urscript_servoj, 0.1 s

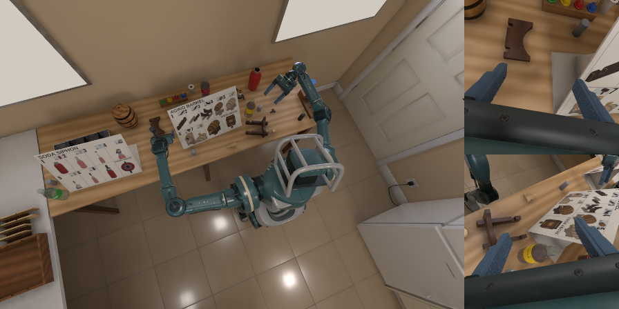R joints 75 32 -42 69 -63 105 -117, 506 -133 287, -28 76 -58, 39 64 66, 91. L joints 84 85 -83 89 -85 49 -3, 537 509 168, 66 -12 -74, -11 -99 6, 95. Torso joints 347. Base. Camera -27 389 1380, 25 -17 -95, -35 -93 7
servoj([1.3039, 0.5525, -0.7295, 1.2057, -1.1019, 1.8279, -2.0414]) # right
rq_move(44) # right
servoj([1.4578, 1.4774, -1.4486, 1.5506, -1.4831, 0.8484, -0.0508]) # left
rq_move(35) # left
set_torso([0.347])
set_base([0.000, 0.000, 0.0000])

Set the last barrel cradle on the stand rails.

servoj([1.3024, 0.5529, -0.7295, 1.2058, -1.1018, 1.8276, -2.0427]) # right
servoj([1.4203, 1.3802, -1.5826, 1.4025, -1.4888, 0.6009, -0.0662]) # left
set_base([0.000, 0.000, -0.0003])
